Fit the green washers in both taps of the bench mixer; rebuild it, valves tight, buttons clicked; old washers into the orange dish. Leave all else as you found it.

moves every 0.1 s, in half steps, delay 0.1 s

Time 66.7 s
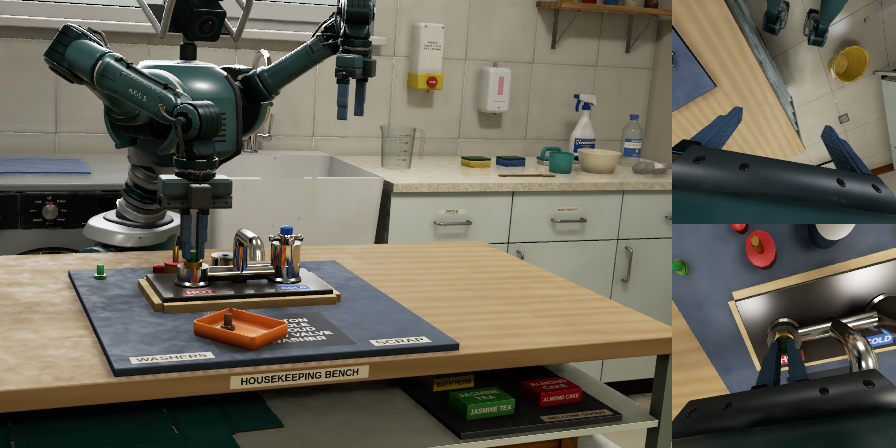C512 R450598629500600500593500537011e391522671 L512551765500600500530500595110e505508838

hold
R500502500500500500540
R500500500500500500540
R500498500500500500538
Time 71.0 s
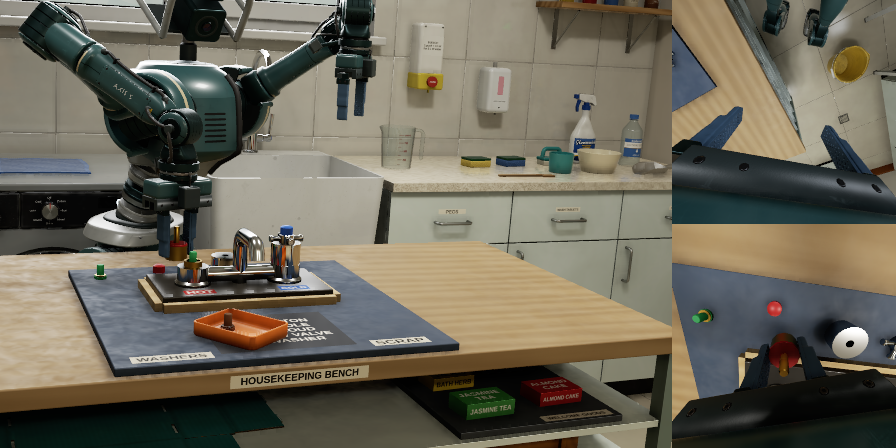C512 R439601656500600500558500582037e375514681 L512551765500600500530500595110e505508838

R514460467500392500500e494532484
R517464459500392500500e505536478
R519470452500390500500e512540474
R521472448500390500500e518544472
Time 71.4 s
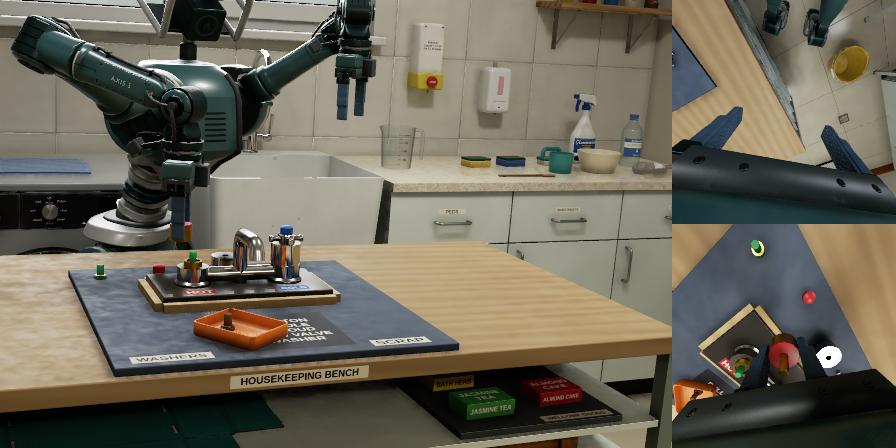C512 R443592648500600501481499598037e375522676 L512551765500600500530500595110e505508838

R523472446499390498500e524546469
R523474446499392498500e529546470
R521482451500392500500e529550472
R519492457500390500500e529552475
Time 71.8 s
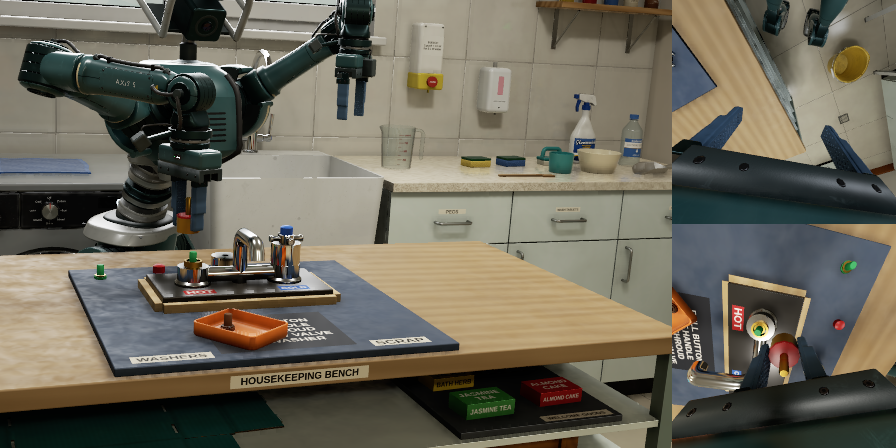C512 R447586636500600501416500554037e381533670 L512551765500600500530500595110e505508838

R515508469499392498500e526542481
R509524479499400498500
R504528489500424500500
R502526496500452500500
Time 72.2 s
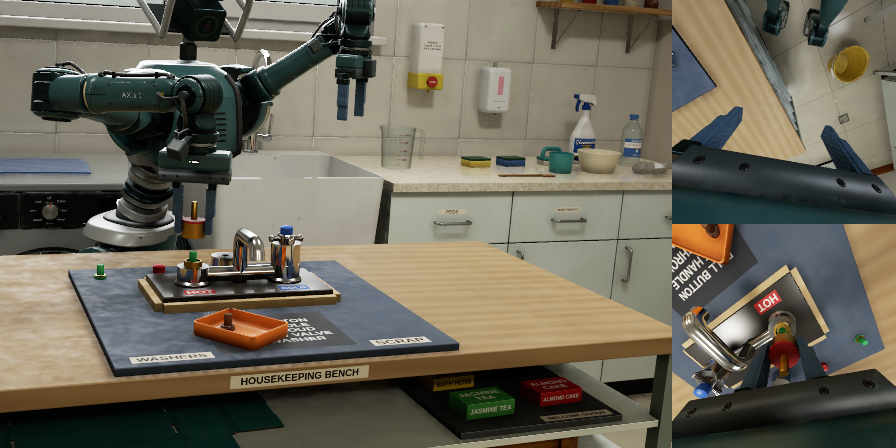C512 R450590630500600500402500481037e385541667 L512551765500600500530500595110e505508838

R502516499499478498500
hold
R498498501500500500500
hold
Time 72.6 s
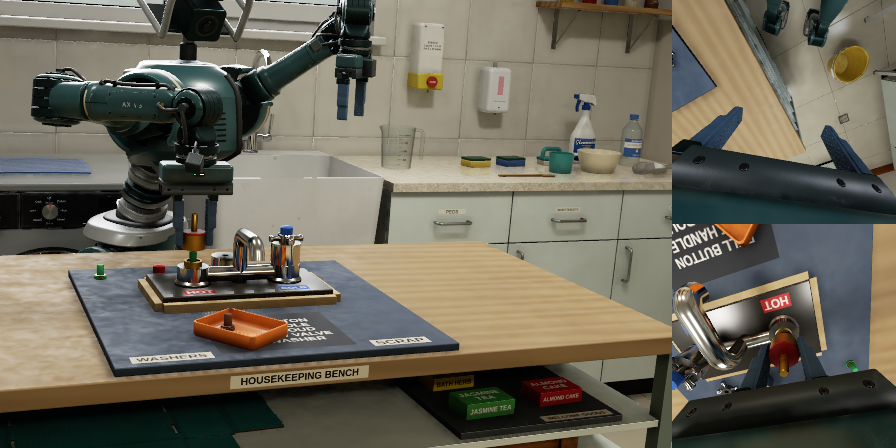C512 R450592630500600500406500467037e384541667 L512551765500600500530500595110e505508838

hold
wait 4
R502508499
R502516496
R502522496
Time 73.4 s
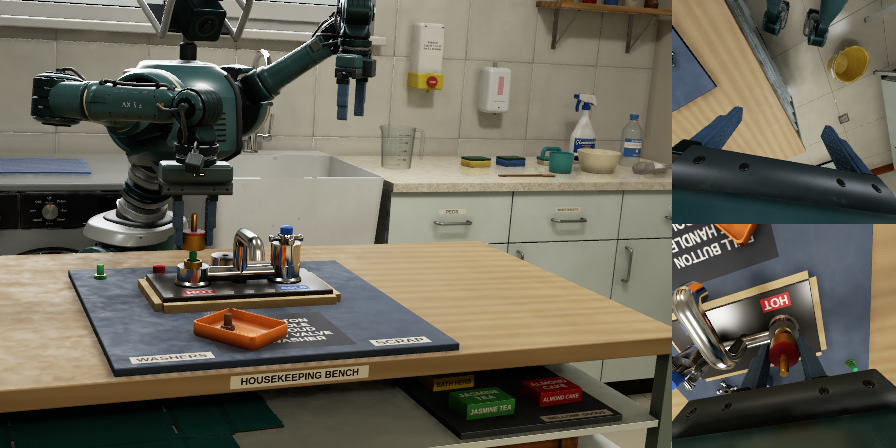C512 R450593630500600500406500467037e385542667 L512551765500600500530500595110e505508838

R502520499
R500518500
R500514500
R500508500
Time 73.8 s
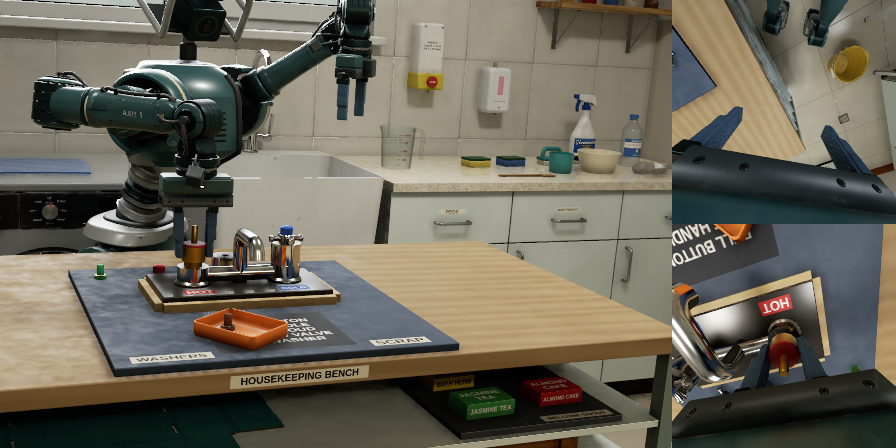C512 R450598629500600500406500467037e385542667 L512551765500600500530500595110e505508838

hold
hold
R500504500500526500500
R500504500500556500500
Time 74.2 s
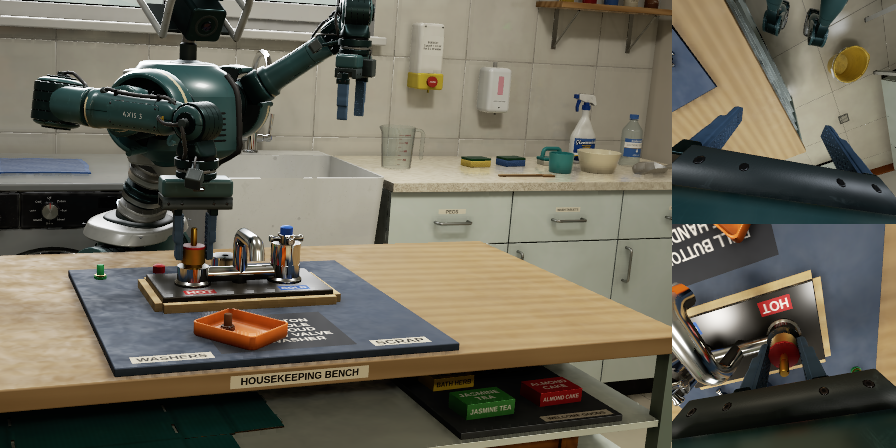C512 R450598629500600500405500469037e385542667 L512551765500600500530500595110e505508838

R500504500498582501500
R500504500498600501500
R500504500500608500500
R500504500500610500500e503490500
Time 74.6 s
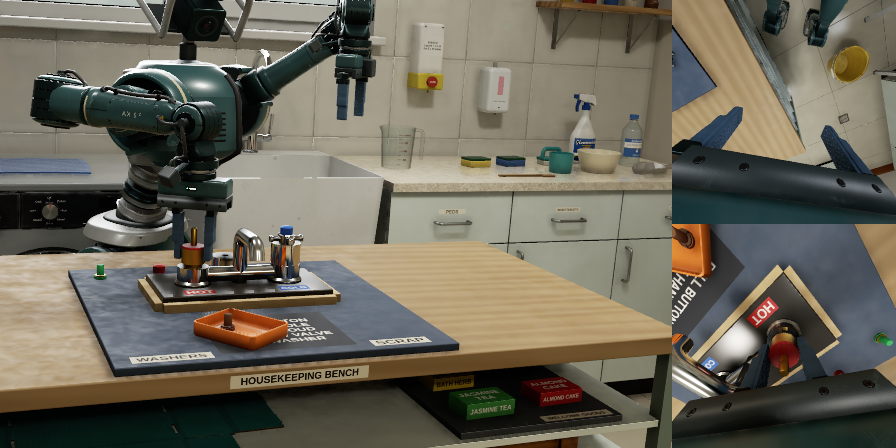C512 R450598629500600500405500532037e385541667 L512551765500600500530500595110e505508838

R500504500500610500500
R500504500500610500500
R502504499500610500500
R502504499500610500500
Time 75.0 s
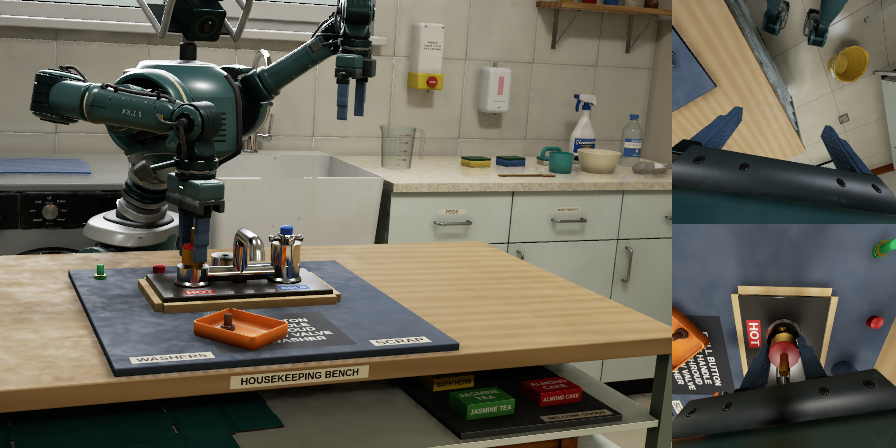C512 R450598629500600500458500591037e385540667 L512551765500600500530500595110e505508838

R502504499500610500500
R502504499500610500500e503492500
R502504499500608500500
R502504499500608500500
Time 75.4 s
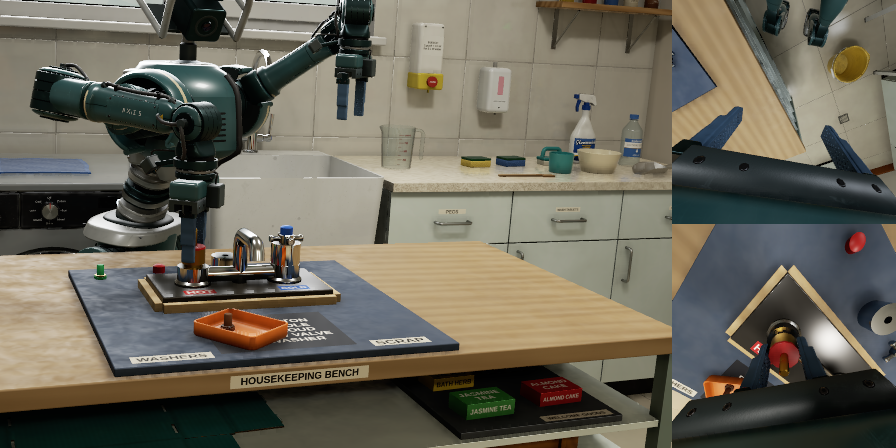C512 R450598629501600500537500593037e385538667 L512551765500600500530500595110e505508838

R502504499500610500500e506488500
R500504497500610500500
R500504497500610500500
R500504497501610502500
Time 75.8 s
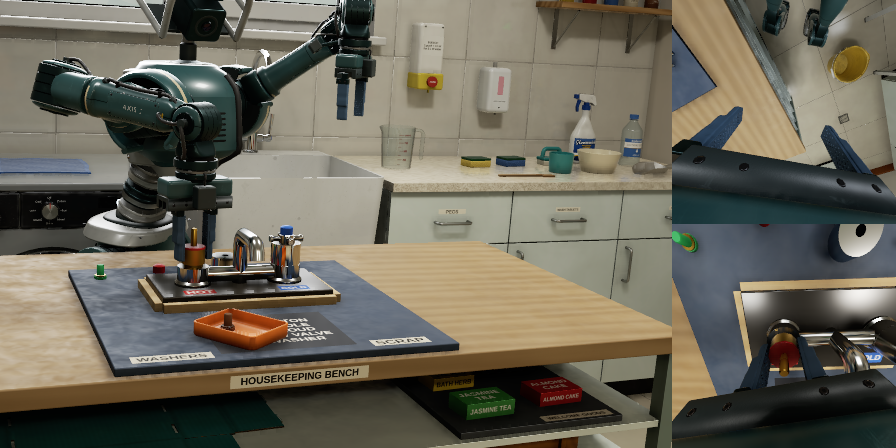C512 R450598630501600500593499538037e385535668 L512551765500600500530500595110e505508838

R500504497501610502500
R500502497498610501500e507484502
R500502497498610501500
R500502497498610501500
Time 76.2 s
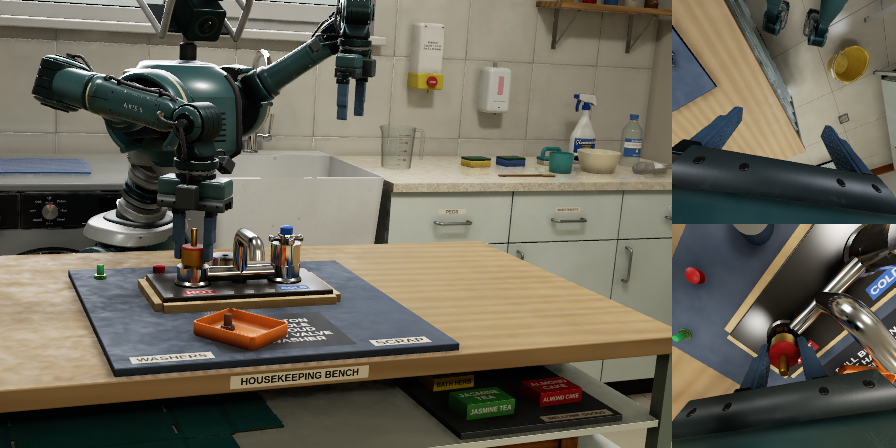C512 R450598630500600500591500458037e386533668 L512551765500600500530500595110e505508838

R500502497498610501500e508480503
R500502497500602500500
R500502497500564500500
R500502497500524500500
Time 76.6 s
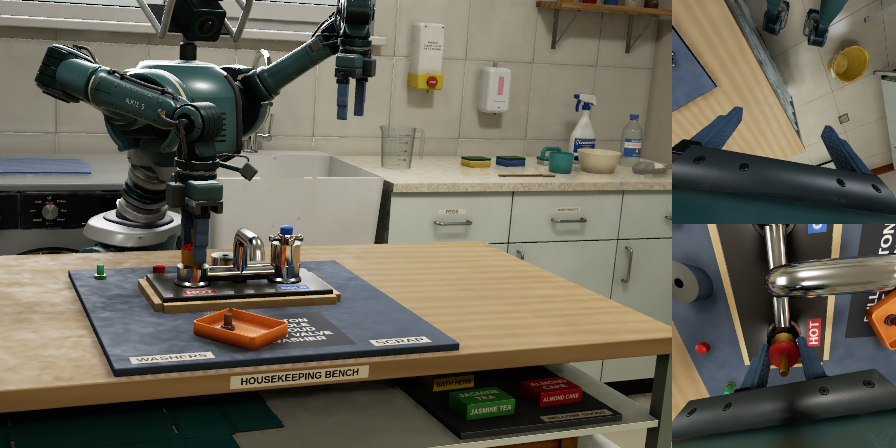C512 R450599630500600500538500408037e387529669 L512551765500600500530500595110e505508838

hold
hold
R500500500
hold
hold
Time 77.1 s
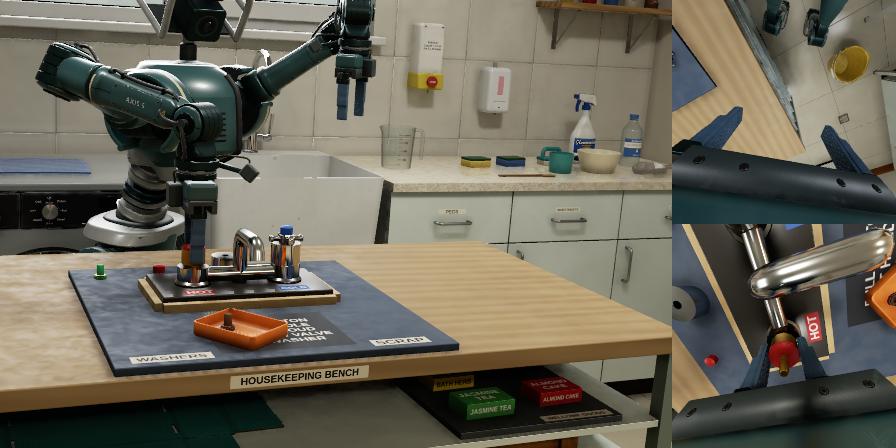C512 R450599630500600500534500406037e387529669 L512551765500600500530500595110e505508838

hold
R500500500500500500510
hold
hold
hold
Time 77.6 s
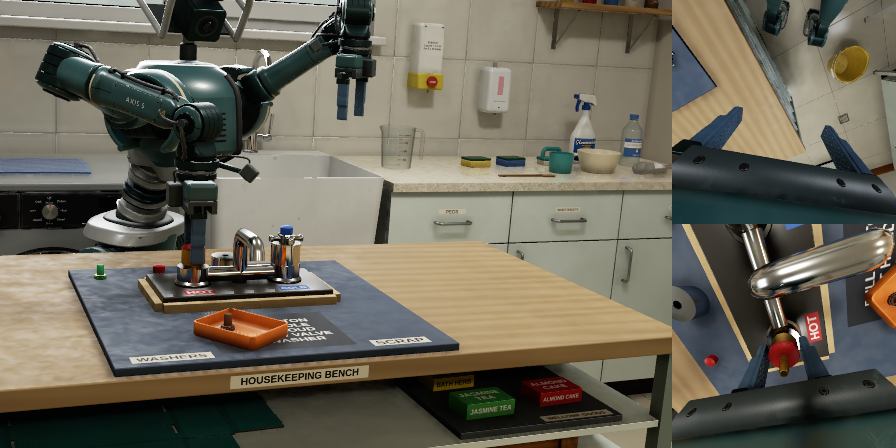C512 R450599630500600500534500406047e387529669 L512551765500600500530500595110e505508838

R500500500500498500500
R499502498500466500500
R499502498500424500500
R499502498501400502500
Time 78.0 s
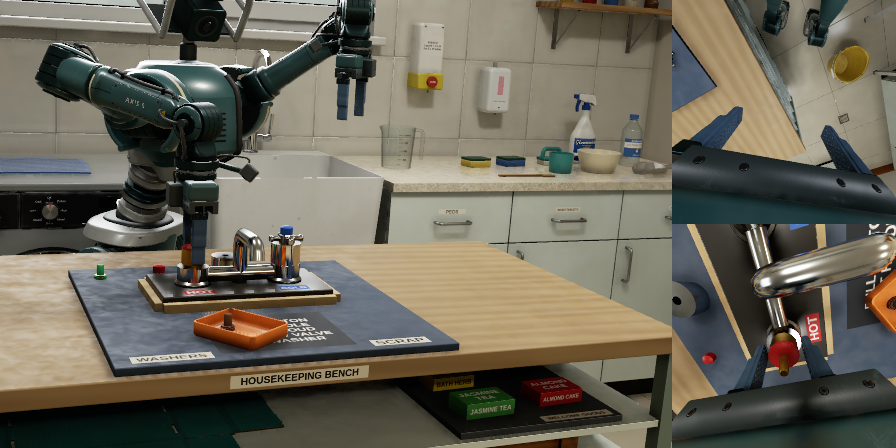C512 R450599629500600500550500414047e387531668 L512551765500600500530500595110e505508838

R500500500501396502500
R500500500500396500500e497512497
R500500500502396499500
R500500500500394500500
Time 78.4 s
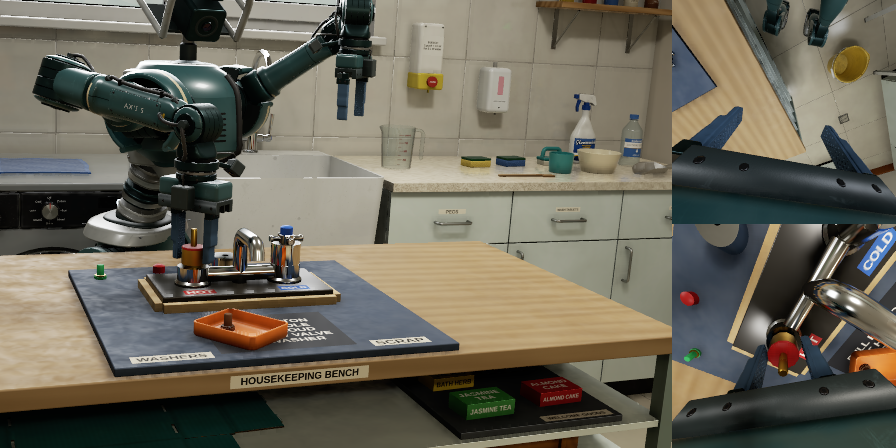C512 R450599629500600500596500474047e386535668 L512551765500600500530500595110e505508838

R500500500500394500500
R500500500500396500500e499508498
R500500500500396500500
R500500500500394500500
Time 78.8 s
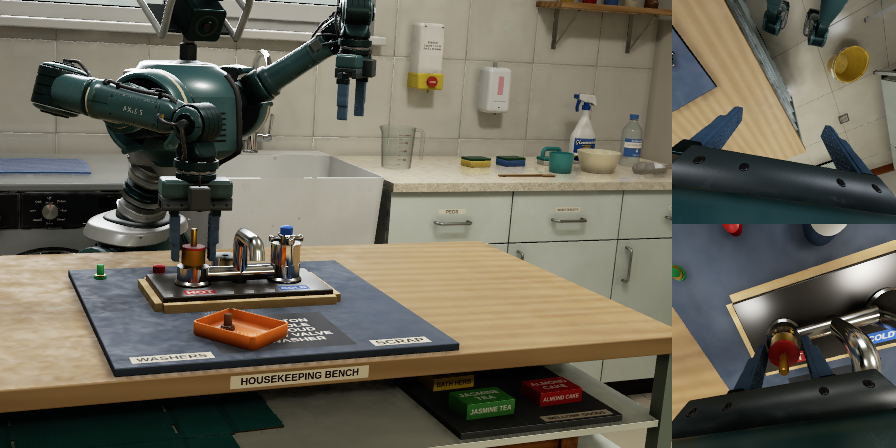C512 R450599629500600500587500550047e385537667 L512551765500600500530500595110e505508838

R500500500501394502500
R500500500500396500500
R500500500500396500500e500500500
R500500500500396500500
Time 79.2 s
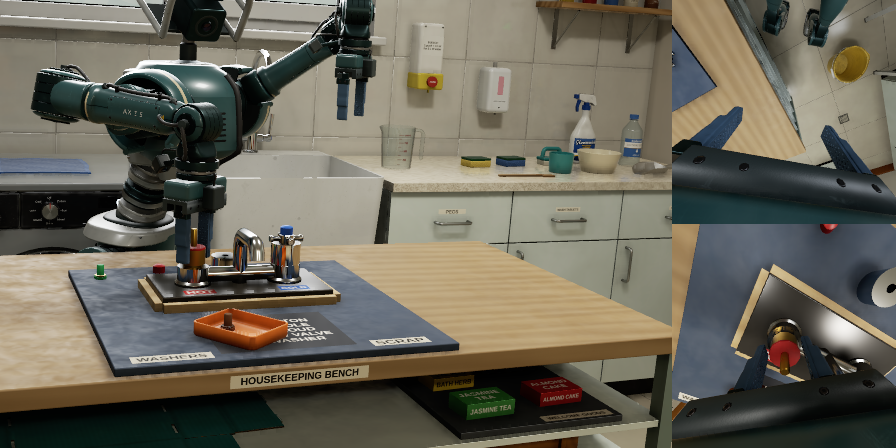C512 R450599629500600500526500597047e385539667 L512551765500600500530500595110e505508838

R500500500501396502500
R500500500502394499500
R500500500502394499500
R498498501500396500500
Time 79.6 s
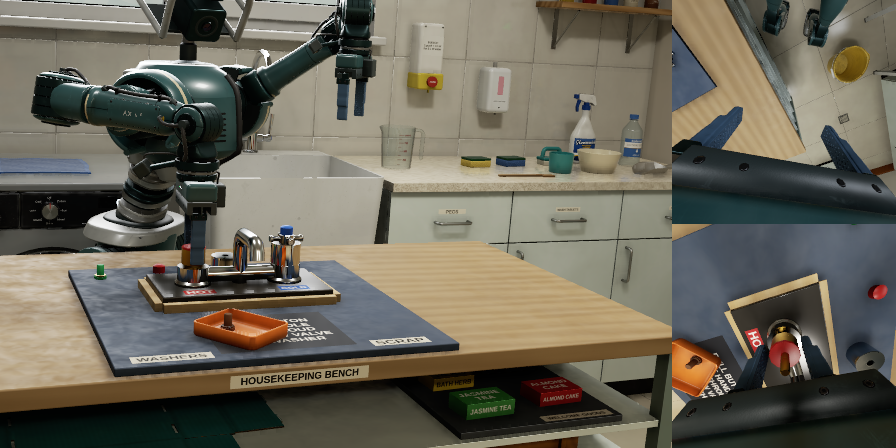C512 R450599629500600500450500587047e385541667 L512551765500600500530500595110e505508838

R500500500500396500500
R500500500500394500500
R500500500500394500500
R500500500500396500500
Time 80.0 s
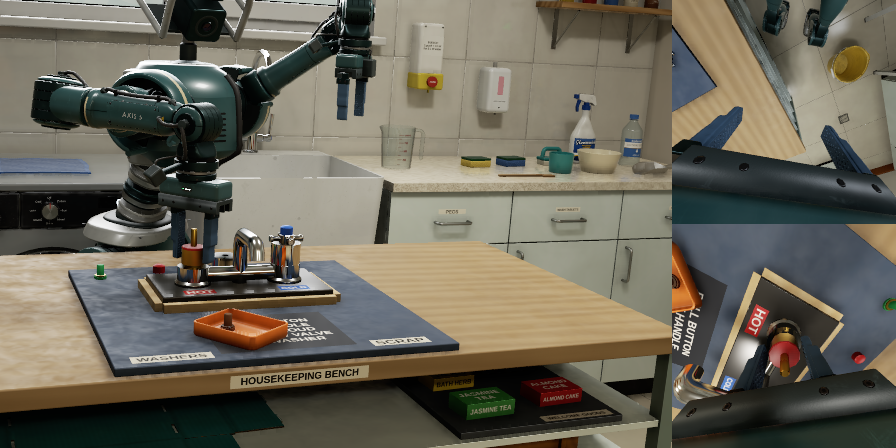C512 R450598629500600500403500526047e385542667 L512551765500600500530500595110e505508838

R500500500500398500500
R500500500500430500500
R500500500500472500500
hold
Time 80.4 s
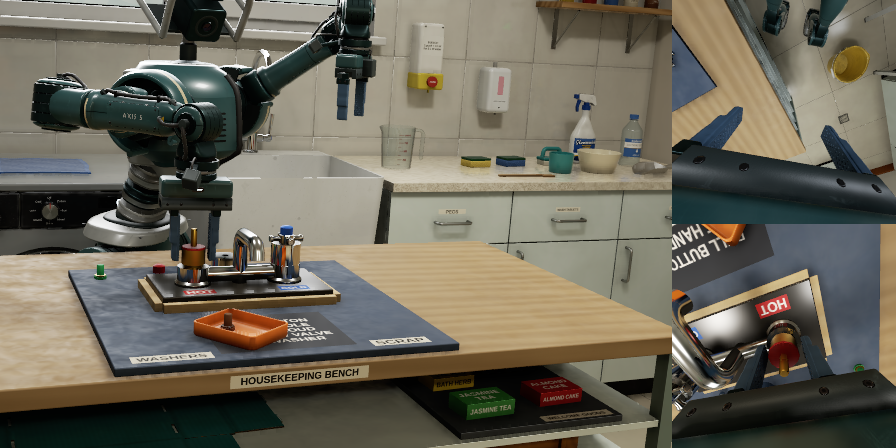C512 R450598629500600500406500467047e385543666 L512551765500600500530500595110e505508838

hold
R500500500500500500460
R500500500500500500460
R500500500500500500460
